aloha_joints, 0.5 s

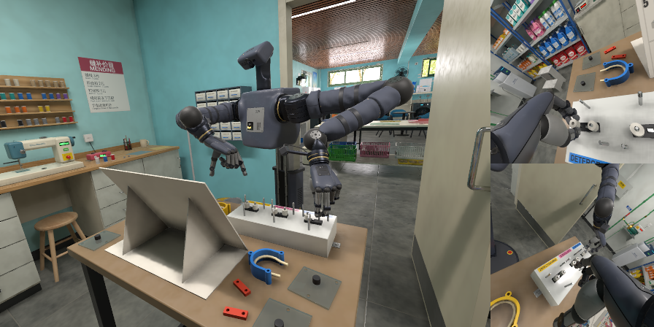R joints 86 -9 -84 62 116 -76 -63, 435 201 197, 1 0 -100, -65 76 0, 71, tips 15 -11 123, 16 106 124, 6 44 77, -10 40 66, -21 39 60. L joints 67 110 -96 139 33 -66 99, 310 476 102, 0 -1 -100, -65 -76 0, 9, tips 14 -34 125, 24 -57 125, 6 -59 125, -10 -43 56, -22 -42 51. Torso joints 753. Base. Camera 849 824 415, -60 -76 -25, -77 63 -7
[1.175, 1.917, -1.684, 2.430, 0.571, -1.161, 1.731, 0.09, 0.014, -0.034, 0.125, 0.024, -0.057, 0.125, 0.006, -0.059, 0.125, -0.010, -0.043, 0.056, -0.022, -0.042, 0.051, 1.502, -0.155, -1.468, 1.090, 2.018, -1.318, -1.098, 0.74, 0.015, -0.011, 0.123, 0.016, 0.106, 0.124, 0.006, 0.044, 0.077, -0.010, 0.040, 0.066, -0.021, 0.039, 0.060, 0.753, 0.000, 0.000, 0.000]

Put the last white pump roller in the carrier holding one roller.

[1.159, 1.894, -1.718, 2.416, 0.524, -1.147, 1.771, 0.00, 0.017, -0.047, 0.121, 0.022, -0.049, 0.122, 0.006, -0.054, 0.123, -0.010, -0.043, 0.055, -0.022, -0.042, 0.051, 1.502, -0.155, -1.468, 1.088, 2.018, -1.319, -1.098, 0.75, 0.016, -0.012, 0.123, 0.016, 0.106, 0.124, 0.006, 0.044, 0.075, -0.010, 0.041, 0.066, -0.021, 0.039, 0.060, 0.753, 0.000, 0.000, 0.000]
